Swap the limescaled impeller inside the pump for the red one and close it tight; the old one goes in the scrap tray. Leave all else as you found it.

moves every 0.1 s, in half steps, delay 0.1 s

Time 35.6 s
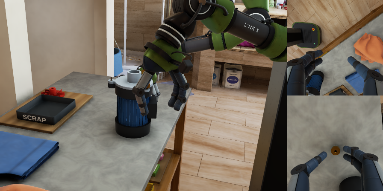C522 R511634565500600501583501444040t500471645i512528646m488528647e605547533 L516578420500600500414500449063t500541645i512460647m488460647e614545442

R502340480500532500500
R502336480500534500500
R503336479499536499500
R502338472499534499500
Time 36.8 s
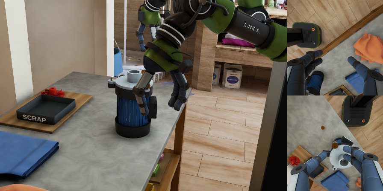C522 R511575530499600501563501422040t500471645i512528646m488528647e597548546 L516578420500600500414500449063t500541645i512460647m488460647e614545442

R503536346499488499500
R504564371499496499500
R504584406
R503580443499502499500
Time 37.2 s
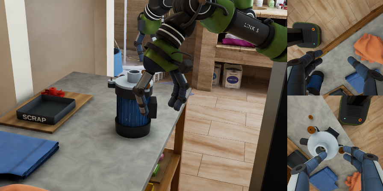C522 R511581506500600501567501426040t500471645i512528646m488528647e587549544 L516578420500600500414500449063t500541645i512460647m488460647e614545442

R502552474
R502522491
hold
hold
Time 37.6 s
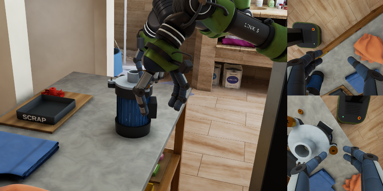C522 R511590501500600501567501426040t500471645i512528646m488528647e587549543 L516578420500600500414500449063t500541645i512460647m488460647e614545442

hold
R503514497499500501500
R506526497
R508526494
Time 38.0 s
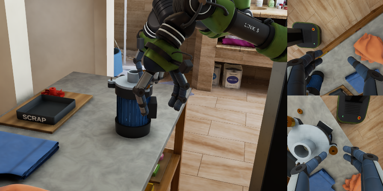C522 R511591500500600500567500425040t500471645i512528646m488528647e587549544 L516578420500600500414500449063t500541645i512460647m488460647e614545442

R508516491
R502506486
R496502478
R496500472
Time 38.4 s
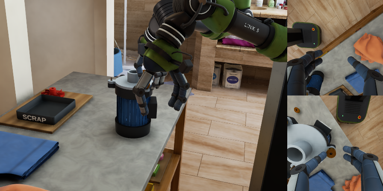C522 R511594499499600500567501425042t500469645i512528646m488528647e586549543 L516578420500600500414500449063t500541645i512460647m488460647e614545442

R500500467t500503500
R510500471t500504500
R520498472t500506500
R529498480t500507500
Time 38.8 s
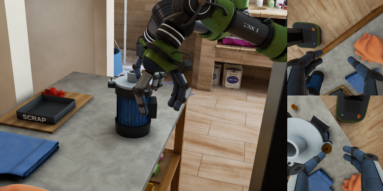C522 R511594494499600500567501426044t500467646i512528646m488528647e584549541 L516578420500600500414500449063t500541645i512460647m488460647e614545442

R535500489
R537500501t500507499
R537502513
R534500523
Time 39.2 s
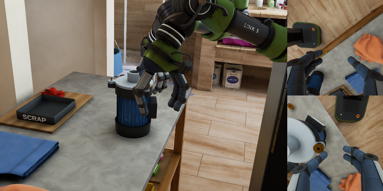C522 R515594491499600500567501426036t500475645i512528646m488528647e586549543 L516578420500600500414501449063t500541645i512460647m488460647e614546442

R525498526t500499500
R513498528t500497500
R503500530t500496500
R493500529t500495501
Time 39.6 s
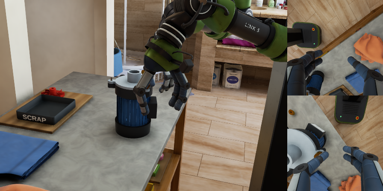C522 R519594496500600500567500426036t500475645i512528646m488528647e589549547 L517578420500600500414500449063t500541645i512460647m488460647e614545442

R484498526t500494501
R477498519t500493501
R471498514t500491502
R465500503t500491502
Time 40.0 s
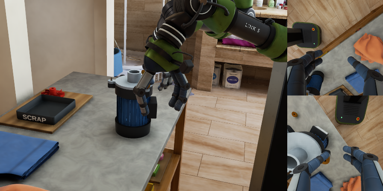C522 R517593500500600500566500425036t500475644i512528646m488528647e590549547 L517578420500600500414500449063t500541645i512460647m488460647e614545442

R466502493t500492502
R471502481
R480500474t500499500
R492496471t500503499
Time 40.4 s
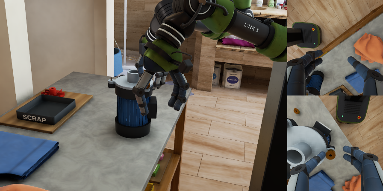C522 R511594499500600500567500425045t500466647i512528646m488528647e586549543 L516579420501600500414501449063t500541645i512460647m488460647e614545442

R502496472t500504499
R512498473t500505499
R519498477t500505499
R528500482t500506499
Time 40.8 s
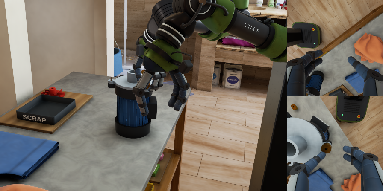C522 R511593494499600500567501426044t500467646i512528646m488528647e584549541 L516578420500600500414500449063t500541645i512460647m488460647e614545442

R532500489t500507499
R538500500t500508499
R539500511
R536500523
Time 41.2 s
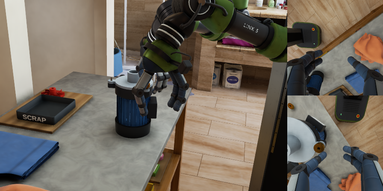C522 R515593491499600500567501426037t500474645i512528646m488528647e586549543 L516579420501600500414501449063t500541645i512460647m488460647e614546442

R527500527
R514500529t500497500
R503500530t500496501
R493500529
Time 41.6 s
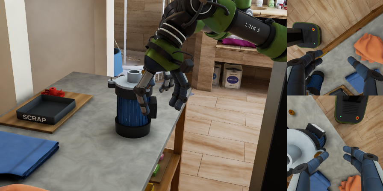C522 R519593496499600500567500426036t500475645i512528646m488528647e589549547 L517578420500600500414500449063t500541645i512460647m488460647e614545442

R484498526t500495501
R477498519t500494501
R471498514t500492501
R465500503t500491502
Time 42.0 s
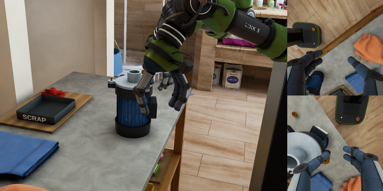C522 R517593500500600500566500425035t500476644i512528646m488528647e590549547 L517578420500600500414500449063t500541645i512460647m488460647e614545442

R466500493t500491502
R476502491
R488500492
Rt500502499
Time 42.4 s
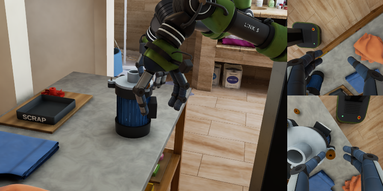C522 R512594500500600500567500425044t500466646i512528646m488528647e587549544 L516579420501600500414501449063t500541645i512460647m488460647e614545441

Rt500504499
Rt500504499
hold
R498500496t500504500
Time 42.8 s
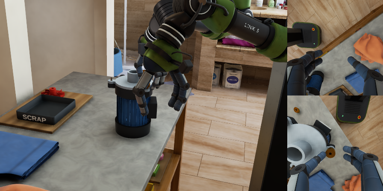C522 R512593499500600500567500426042t500468646i512528646m488528647e587549544 L516578420500600500414500449063t500541645i512460647m488460647e614545442

R494500486
R495500476t500504500
R497500470t500504499
R507500469t500505499
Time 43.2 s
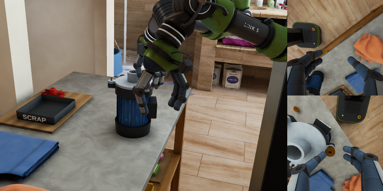C522 R511593497499600500567500425042t500468646i512528646m488528647e585549542 L516578420500600500414500449063t500541645i512460647m488460647e614545442

R516500471t500506499
R524498476
R532500483t500507499
R538500494
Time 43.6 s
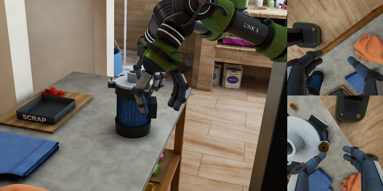C522 R512593492499600500567501426041t500470646i512528646m488528647e584549541 L516578420501600500414501449063t500541645i512460647m488460647e614545442

R538500505t500505499
R533500517t500502499
R525498523t500498500
R517500526t500496501
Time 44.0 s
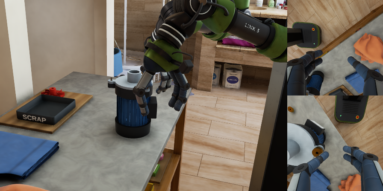C522 R518593493499600500567501426035t500476645i512528646m488528647e587549545 L517578420500600500414500449063t500541645i512460647m488460647e614545442

R507498528t500496501
R500500530t500495501
R491500530t500493501
R481500526
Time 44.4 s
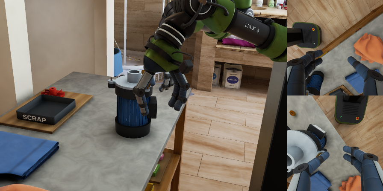C522 R519593497500600500567500426034t500477644i512528646m488528647e590549547 L516578420500600500414500449063t500541645i512460647m488460647e614545442

R471500520t500491502
R466500510t500490502
R464500497
R470500486t500494501
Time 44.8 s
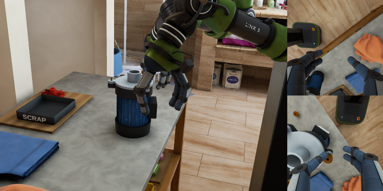C522 R515593501500600500566500425042t500469646i512528646m488528647e589549545 L517578420500600500414500449063t500541645i512460647m488460647e614545442

R476500478
R488498475t500503499
R497498470t500505499
R507498471
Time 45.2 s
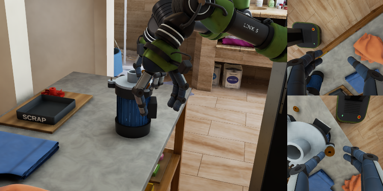C522 R511593497500600500567500426044t500467646i512528646m488528647e585549542 L516578420500600500414501449063t500541645i512460647m488460647e614545442

R514498472t500505499
R523498478t500506499
R530500485t500507499
R536500493t500508499
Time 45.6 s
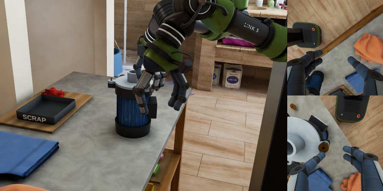C522 R512593493499600500567501426044t500467646i512528646m488528647e584549541 L516578420501600500414501449063t500541645i512460647m488460647e614545442

R538500505
R538502518t500505499
R531500526t500502500
R520500529t500498501
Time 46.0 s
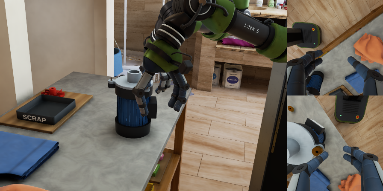C522 R518593493499600500567501426036t500475645i512528646m488528647e587549545 L516578420500600500414500449063t500541645i512460647m488460647e614546442

R508498529t500497501
R497500530t500496501
R488500527
R480498522t500494501
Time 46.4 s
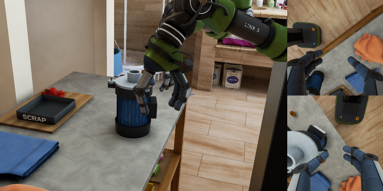C522 R519593498500600500567500426035t500476645i512528646m488528647e590549547 L516578420500600500414500449063t500541645i512460647m488460647e614545442

R474498517t500492501
R468500508t500491501
R464500497t500491501
R470502491t500493501
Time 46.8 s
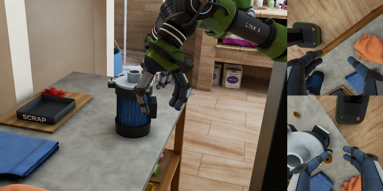C522 R515593501500600500566500425040t500471645i512528646m488528647e589549545 L517578420500600500414500449063t500541645i512460647m488460647e614545442

R481500491
Rt500501500
Rt500504500
hold
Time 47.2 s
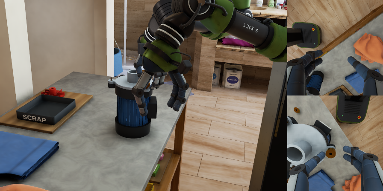C522 R511593499500600500567500425044t500467646i512528646m488528647e587549544 L516579420501600500414501449063t500541645i512460647m488460647e614545442

Rt500504500
hold
R498500490t500504499
R494500480
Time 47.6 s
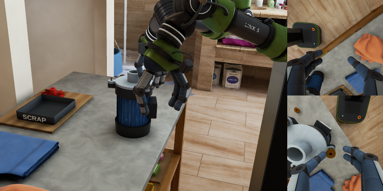C522 R512593500500600500567500426042t500469646i512528646m488528647e587549544 L516578420500600500414500449063t500541645i512460647m488460647e614545442

R496498472
R500498467t500505499
R510498468
R520500472t500506499
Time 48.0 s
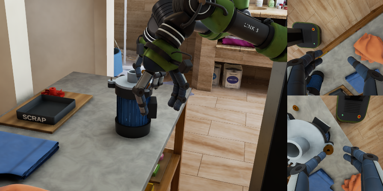C522 R510593495499600500567501426043t500468646i512528646m488528647e584549541 L516578420500600500414500449063t500541645i512460647m488460647e614545442

R529500480t500507499
R535500489
R537500501t500506499
R536500511
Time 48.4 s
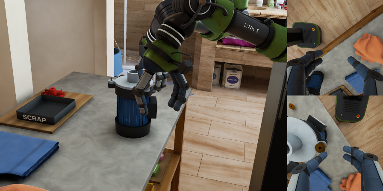C522 R514593491499600500567501426037t500474645i512528646m488528647e585549542 L516578420500600500414501449063t500541645i512460647m488460647e614545442

R531500520t500500499
R522498523t500497501
R513498528t500496501
R503498530t500496501
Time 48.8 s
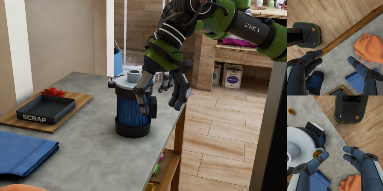C522 R519593495499600500567500426036t500475645i512528646m488528647e588549546 L516578420500600500414500449063t500541645i512460647m488460647e614545442

R494500530t500495501
R484500529t500493501
R477500522t500491502
R470500515t500490502
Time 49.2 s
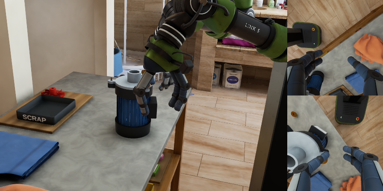C522 R518593499500600500567500425034t500477644i512528646m488528647e590549547 L517578420500600500414500449063t500541645i512460647m488460647e614545442

R465500503t500490502
R464500492t500492501
R471500481
R482498475t500501500
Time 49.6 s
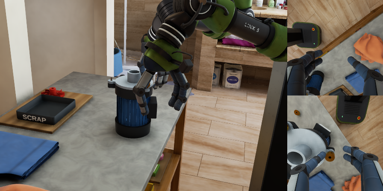C522 R512593500500600500567500425045t500466646i512528646m488528647e587549544 L516578420500600500414500449063t500541645i512460647m488460647e614545442

R493498472t500504500
R504498471t500505499
R512498473
R517498475t500505499
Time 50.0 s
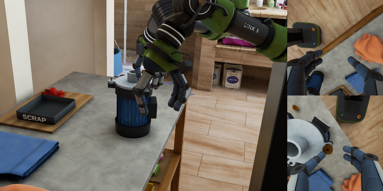C522 R511593495499600500567501426045t500466646i512528646m488528647e584549541 L516578420500600500414500449063t500541645i512460647m488460647e614545442

R526498480t500507499
R533500487t500509499
R540500498t500509499
R539502511t500507499
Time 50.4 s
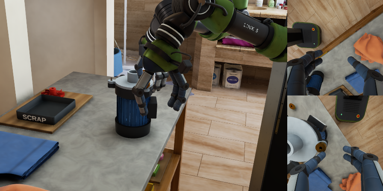C522 R513593491499600500567501426041t500470646i512528646m488528647e585549542 L516579420501600500414501449063t500541645i512460647m488460647e614545442

R535500524t500504499
R524498527t500499500
R513498531t500497501
R503500530t500496501
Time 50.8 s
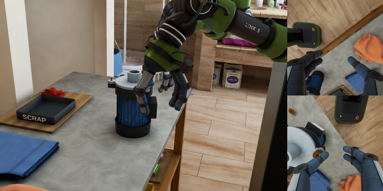C522 R519593495499600500567500426036t500475645i512528646m488528647e588549546 L517578420500600500414500449063t500541645i512460647m488460647e614545442

R493500529t500495501
R484500526t500493501
R475500521t500492501
R468502514t500491501
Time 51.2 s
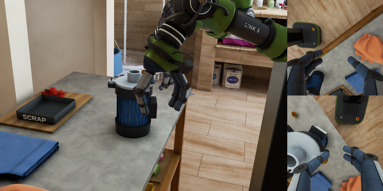C522 R518593499500600500567500425035t500476644i512528646m488528647e590549547 L517578420500600500414500449063t500541645i512460647m488460647e614545442

R458506513t500492501
R451510512499502501500
R464508510500514500500t500499501
R483504506500524500500t500503500
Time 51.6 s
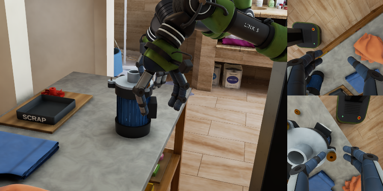C522 R511594502500600500566500425044t500467646i512528646m488528647e587549544 L516578420500600500414501449063t500541645i512460647m488460647e614545441

R497498503501524501500t500504500
R503498503
hold
hold
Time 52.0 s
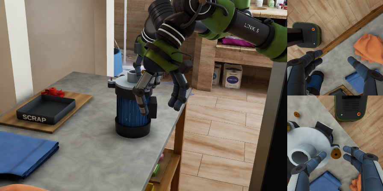C522 R510594502499600500557500418041t500470646i512528646m488528647e586549542 L516578420500600500414500449063t500541645i512460647m488460647e614545442

hold
Rt500505500i500497501m500496500
Rt500506500i500496501m500495500
Rt500506500i500495500m500495500
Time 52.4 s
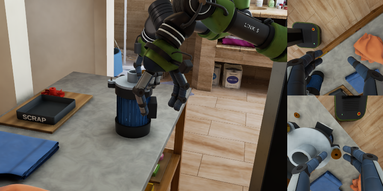C522 R509594502500600500557501418035t500474646i512526647m488525647e586549542 L516578420500600500414500449063t500541645i512460647m488460647e614545442

Rt500506500i500494500m500495500
Rt500506500i500494500m500495500
Rt500506500i500494500m500495500
Rt500506500i500494500m500495500
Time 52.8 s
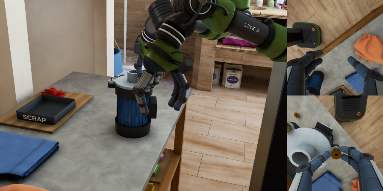C522 R510594502499600500557501418022t500481646i512519647m488520647e586549542 L516578420500600500414500449063t500541645i512460647m488460647e614545442

Rt500506500i500494500m500495500
Rt500502499i500498499m500499499
Rt500508497i500494498m500495498
Rt500514494i500490496m500491497
Rt500517492i500486495m500487496
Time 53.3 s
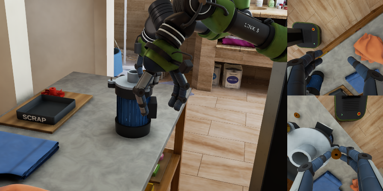C522 R510594502500600500557501418017t500484646i512518647m488518646e586549542 L516578420500600500414500449063t500541645i512460647m488460647e614545442

R503498500500494500500
R503498500500464500500i500485494
R501498499499428499500t500515494m500487495
R501498499497402500500
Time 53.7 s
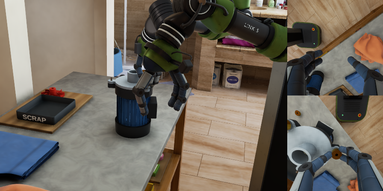C522 R509594502500600500570500428015t500485645i512517647m488517646e588549544 L516578420500600500414500449063t500541645i512460647m488460647e614545442

R501498499499390501500
R503498497499388501500
R503498497499386501500
R503498497499386501500i500487496m500488496
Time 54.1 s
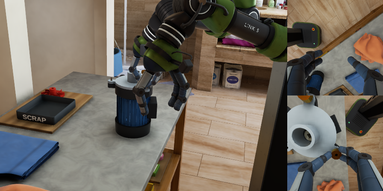C522 R509594502501600500599499484015t500484645i512516646m488516646e596548549 L516578420500600500414500449063t500541645i512460647m488460647e614545442

R503498497497392503500
R503496497497424503500
R503496500497458503500
hold
